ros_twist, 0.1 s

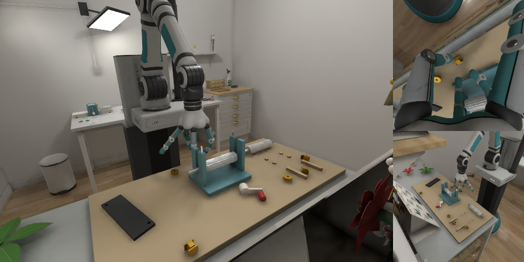R 439 2 73, 0 0 -100, 100 6 0, 48, tips 0 -32 146, 113 -36 129, 19 26 146, -19 26 146, -112 -37 129. Base. Camera 1000 -302 373, -82 46 -34, 50 86 -6

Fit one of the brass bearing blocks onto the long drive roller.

twist: {linear: {x: 0.000, y: -0.002, z: -0.104}, angular: {x: 0.00, y: 0.00, z: 0.00}}
gripper: {position: 0.048}
thumb: {thumb_x: 0.000, thumb_y: 0.009, thumb_z: 0.000}
index: {index_x: 0.000, index_y: 0.000, index_z: 0.000}
middle: {middle_x: 0.000, middle_y: 0.000, middle_z: 0.000}
ring: {ring_x: 0.000, ring_y: 0.000, ring_z: 0.000}
little: {little_x: 0.000, little_y: 0.000, little_z: 0.000}
cmd_vel: {linear: {x: 0.000, y: 0.000}, angular: {z: 0.00}}
